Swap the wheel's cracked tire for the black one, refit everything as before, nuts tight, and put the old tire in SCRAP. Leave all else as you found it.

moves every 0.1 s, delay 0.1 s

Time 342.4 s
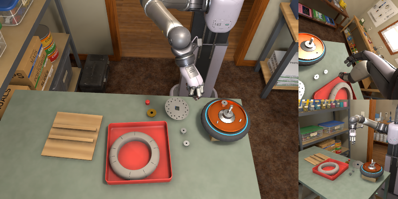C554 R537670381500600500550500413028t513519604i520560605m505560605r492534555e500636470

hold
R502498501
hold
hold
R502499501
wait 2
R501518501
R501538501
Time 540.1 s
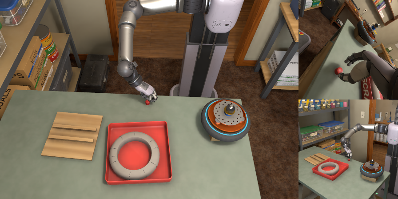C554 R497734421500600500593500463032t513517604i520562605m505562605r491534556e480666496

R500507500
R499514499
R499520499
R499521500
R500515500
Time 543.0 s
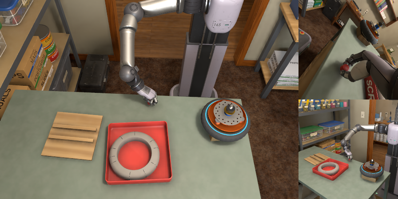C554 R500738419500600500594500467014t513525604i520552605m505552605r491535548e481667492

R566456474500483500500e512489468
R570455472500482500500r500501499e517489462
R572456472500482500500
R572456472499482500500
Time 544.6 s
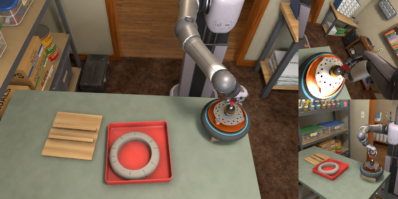C554 R580693387500600500593500537014t513525604i520552605m505552605r491536547e534653445

R503507500
R501505501t501517495m500492497
R501503501
hold
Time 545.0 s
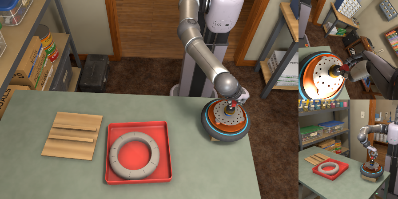C554 R581695387500600500593500538014t513525604i520552605m505552605r491536547e537654445

hold
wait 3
R500499502
hold
hold
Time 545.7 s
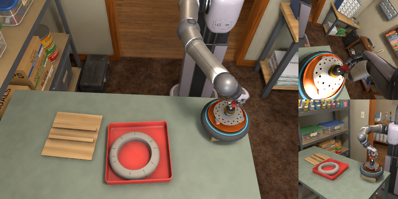C554 R581695387500600500593500538014t512525604i520552605m505551605r491536547e537654445

R501499502
hold
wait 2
R500501502
R500502503
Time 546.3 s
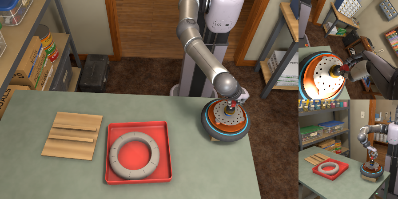C554 R581695387500600500593500538014t512525604i520552605m505551605r491536547e536654445

R500505503
R500506502
R500507501
R500506501
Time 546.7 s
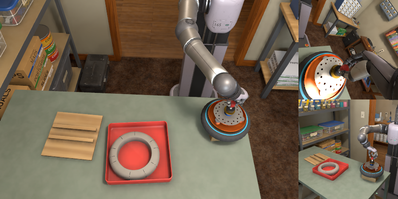C554 R581697388500600500593500538014t512525604i520552605m505551605r491536547e535655445

R501504501
hold
hold
hold
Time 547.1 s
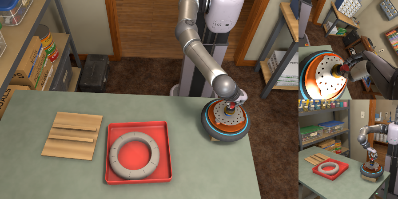C554 R581699387500600500593500538014t512525604i520552605m505552605r491536547e535655445

hold
R501501501
R501503501t501514496i499493498m500495498
Rt500505499i499498499m500498499
Rt500499500i500501500m500501500
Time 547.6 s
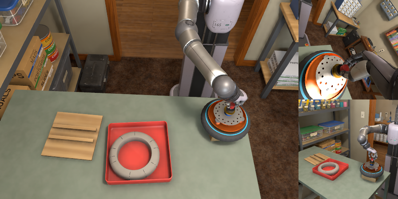C554 R581699387500600500593500538014t512525604i520552605m505552605r491536547e535656445

Rt500498500i500502500m500502500
Rt500497500i500503500m500503500
Rt500496500i500504500m500504500
Rt501496500i500505500m500505500r500499504
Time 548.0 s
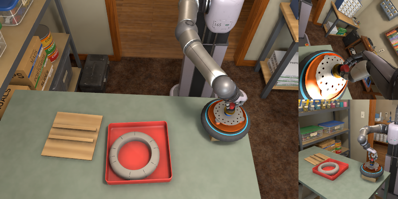C554 R581700387500600500593500538020t512522604i520554605m505555605r491536547e535656445

Rt501498500i500504500r500498505
Rr500498506
Rr500499505
R500497501m501501500
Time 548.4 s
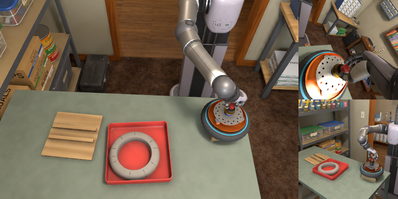C554 R581700387500600500593500538027t512519604i520559605m505559605r492534552e535656445

R500490501r500500502
R501482501
R502475500r500500501
R503473500
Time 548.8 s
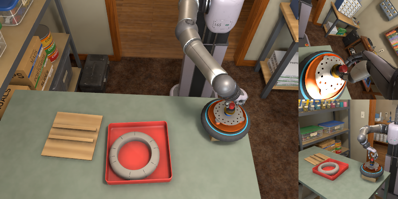C554 R581697387500600500593500538028t512519604i520559605m506560605r492534555e535655445

R502479500
hold
hold
hold
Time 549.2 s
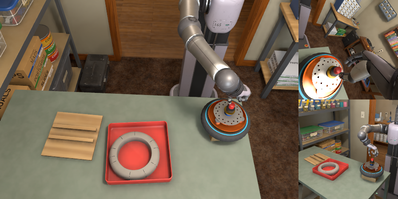C554 R581691387500600500593500538028t512519604i520559605m506560605r492534555e537652445

hold
Ri500501500
Rt513504500i501509501m500504501r500500501
R501499501t534522494i502528497m500519503r500499513
Rt542538481i502545489m499547496r497521540
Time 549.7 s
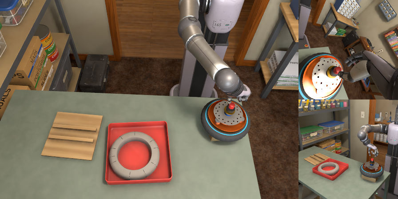C554 R581691387500600500593500538030t520521605i521565606m506563606r492533556e537652445

Rt530550467i501548478m498559483r495564539
Rt501551462i500530482m498545479r494582514
Rt491534474i500514488m499522484r496567486
Rt492515488i500506494m499505495r499526488
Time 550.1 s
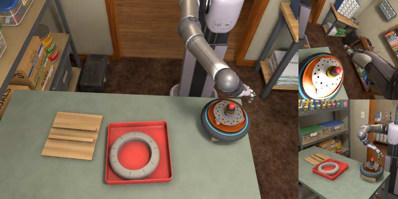C554 R581690387500600500593500538029t557577569i522615587m504624591r486602597e538652445

Rt497501500i497494506m499494505r500506495
Rt498488509i492469520m499462518r501481511
Rt490476512i493441523m500425504r504440509
Rt480466507i496434512m502423471r506422479
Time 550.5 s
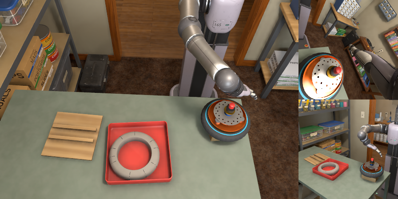C554 R581691387500600500593500538009t548579570i516599599m503602603r486605595e538652445

Rt473465496i499453501m503452457r505442457
Rt479474493i500478497m502485469
Rt489486495i500494499
Rt495495499m500499497r500500495
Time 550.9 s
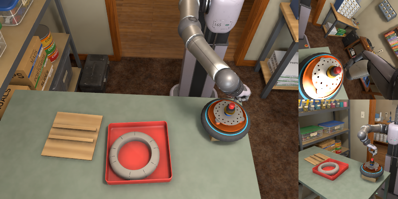C554 R581691387500600500593500538000t522542569i514544606m505537564r492534558e538652445

R501500501t499498499i500499500
R501505501t499498499i501497499m500500499
R501511501t499499499
R501514501t498499500
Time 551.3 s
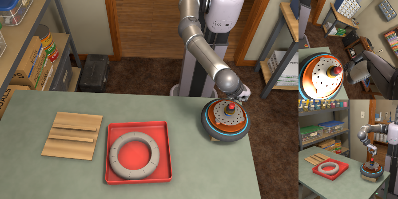C554 R581691387500600500593500538000t519538568i514541605m505536563r492534556e538652445

R501513501
R501510501i500499500
R501508501
R501506501
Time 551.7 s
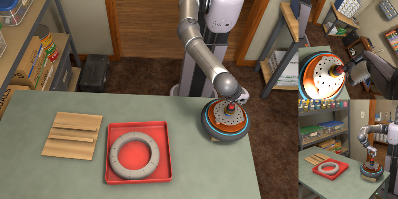C554 R581695387500600500593500538000t518538568i515540605m505537562r492534556e537654445

R500506501
R500505500500500500500i499501500
hold
hold
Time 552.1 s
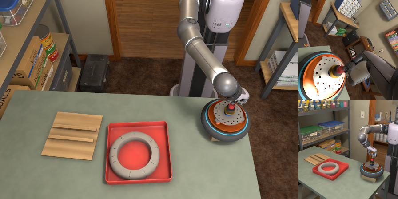C554 R581696387500600500593500538000t518537568i515538604m505537562r492534556e537654445

hold
R500506500
R501508499i499505502
hold
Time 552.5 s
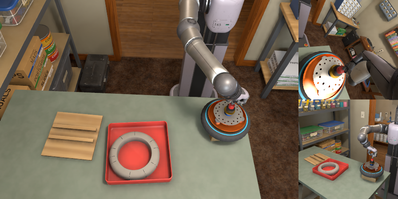C554 R581696387500600500593500538000t517537568i515538604m505537562r492534556e537654445

Ri499503501
R500508499i499504501
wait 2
Ri499507502
Ri498508502
R500508498
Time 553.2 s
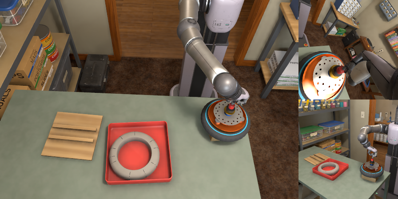C554 R581696387501600500593500538000t517537568i515538604m505537562r492534556e537654445

R500510498
R500511498i499506502
hold
R500508498
R499504498i498508502
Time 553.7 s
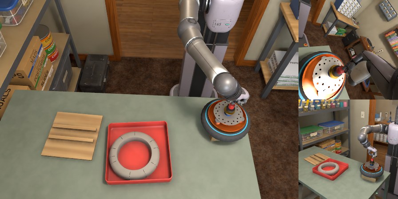C554 R582696387501600499593500538000t517537568i515537604m505537562r492534556e537655444

R498497499i498509502
R498491499
R500486500i498508502
R501483501i499504501
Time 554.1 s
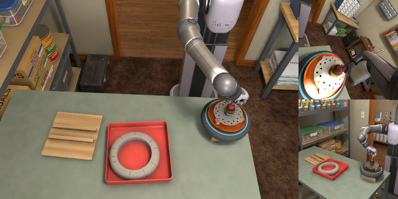C554 R581695387500600500593500538000t517537568i514542605m505537562r492534556e537654445

R502485502i500499500
R501489502i500498499
hold
R501496501i500499500
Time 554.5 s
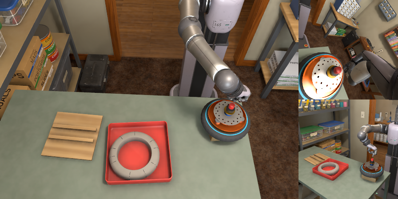C554 R581691387500600500593500538000t518537568i514541605m505537562r492534556e538652445

Ri500498500
hold
Ri500499500
Ri500501500
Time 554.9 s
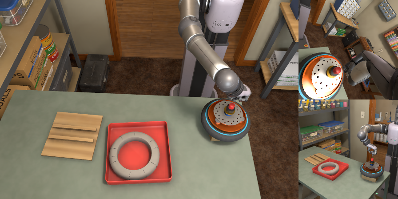C554 R581690387500600500593500538000t518537568i515539604m505537562r492534556e538652445

hold
hold
R500487503i500499500
R499475506e497492501
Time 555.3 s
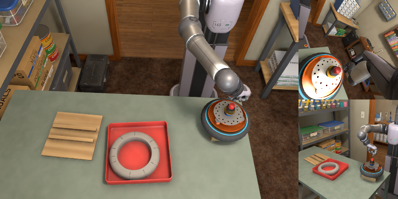C554 R581690387500600500593500538000t518537568i515540604m505537562r492534556e538652445

R497467515i500499500
R494468526i500501500
R489470544
R486473559
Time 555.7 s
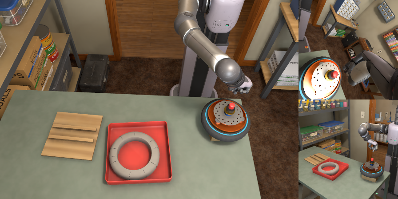C554 R580681391500600500593500538000t518537568i515539604m505537562r492534556e533648446

R485476565
R487480561
R492487543
R496493524
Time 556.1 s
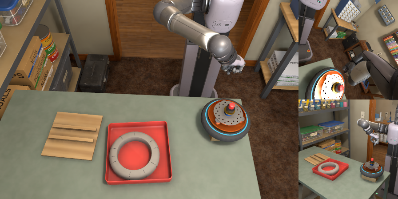C554 R575674410500600499593500538000t517537568i515538604m505537562r492534556e514642456

hold
hold
hold
hold
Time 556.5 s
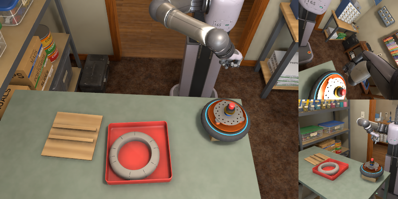C554 R574673413500600500593500538000t517537568i515538604m505537562r492534556e509641460

Rt500500502i499504502m500500501
Rt499499515i499516504m499501510r500499504
Rt497484532i499531504m498512529r499501521
Rt496464533i502537501m498537539r498523542
Rt497456520i504533497m499548530r498546541
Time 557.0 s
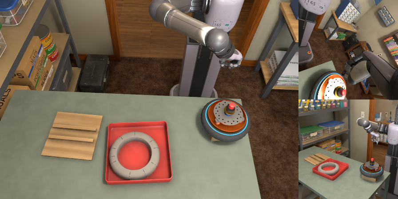C554 R574673413500600500593500538008t515530592i514561608m504541584r491532570e509641460

Rt498469506i504522496m500538514r499553523
Rt499483498m500521501r500532505
Rm500509499r500515498
Rr500507499
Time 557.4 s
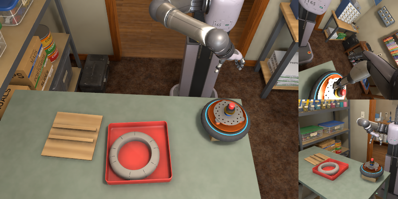C554 R574673413500600500593500538080t513492604i518588604m503587605r490585603e509641460

hold
hold
hold
hold
